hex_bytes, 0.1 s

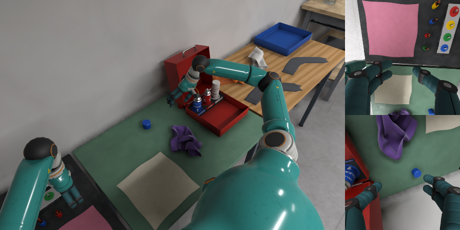R 11 758 857, -39 92 5, -77 -29 -57, 82, tips 0 -50 146, 12 49 146, -12 49 147. L -341 710 357, 1 100 0, -69 1 73, 39, tips 0 29 146, 12 -28 147, -12 -28 147. Base. Camera 948, -2 70 71, 100 2 0

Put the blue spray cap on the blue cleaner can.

7DB8A28228308067965A0800800800800800800800800800800800800800800800AF2800800800800800800800800800800800800
